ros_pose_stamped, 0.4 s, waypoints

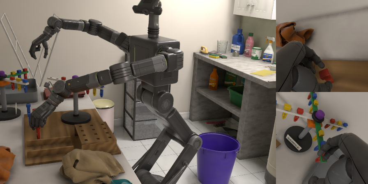R 528 -435 1124, 0 0 -100, 100 0 0, 44, tips 15 18 124, 24 76 126, 6 76 125, -10 40 66, -22 39 60. L 681 40 882, 8 -25 -97, -95 -30 0, 17, tips 15 -24 125, 15 -70 126, 6 -43 74, -10 -40 67, -21 -39 60. Base. Camera 1043 1523 1542, -51 -81 -30, -85 52 4
right_pose: {position: {x: 0.5282, y: -0.4350, z: 1.1236}, orientation: {x: -0.706, y: -0.708, z: 0.000, w: 0.001}}
right_gripper: {position: 0.0437}
right_thumb: {thumb_x: 0.0151, thumb_y: 0.0178, thumb_z: 0.1241}
right_index: {index_x: 0.0237, index_y: 0.0765, index_z: 0.1257}
right_middle: {middle_x: 0.0062, middle_y: 0.0764, middle_z: 0.1252}
right_ring: {ring_x: -0.0097, ring_y: 0.0400, ring_z: 0.0658}
right_little: {little_x: -0.0217, little_y: 0.0394, little_z: 0.0596}
left_pose: {position: {x: 0.6814, y: 0.0401, z: 0.8820}, orientation: {x: 0.799, y: -0.587, z: 0.106, w: 0.077}}
left_gripper: {position: 0.0174}
left_thumb: {thumb_x: 0.0150, thumb_y: -0.0241, thumb_z: 0.1245}
left_index: {index_x: 0.0151, index_y: -0.0698, index_z: 0.1256}
left_middle: {middle_x: 0.0065, middle_y: -0.0432, middle_z: 0.0743}
left_ring: {ring_x: -0.0101, ring_y: -0.0403, ring_z: 0.0665}
left_little: {little_x: -0.0215, little_y: -0.0392, little_z: 0.0600}
base: {forward: 0.0000, left: 0.0000, turn_left: 0.000}

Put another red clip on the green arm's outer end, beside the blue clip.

right_pose: {position: {x: 0.5281, y: -0.4350, z: 1.1237}, orientation: {x: -0.706, y: -0.708, z: 0.000, w: 0.001}}
right_gripper: {position: 0.0442}
right_thumb: {thumb_x: 0.0147, thumb_y: 0.0170, thumb_z: 0.1249}
right_index: {index_x: 0.0236, index_y: 0.0771, index_z: 0.1257}
right_middle: {middle_x: 0.0060, middle_y: 0.0767, middle_z: 0.1252}
right_little: {little_x: -0.0214, little_y: 0.0393, little_z: 0.0591}
left_pose: {position: {x: 0.6813, y: 0.0404, z: 0.8819}, orientation: {x: 0.799, y: -0.587, z: 0.106, w: 0.076}}
left_gripper: {position: 0.0057}
left_thumb: {thumb_x: 0.0150, thumb_y: -0.0324, thumb_z: 0.1246}
left_index: {index_x: 0.0156, index_y: -0.0611, index_z: 0.1257}
left_middle: {middle_x: 0.0064, middle_y: -0.0433, middle_z: 0.0745}
left_little: {little_x: -0.0212, little_y: -0.0393, little_z: 0.0602}
base: {forward: -0.0002, left: -0.0001, turn_left: 0.000}
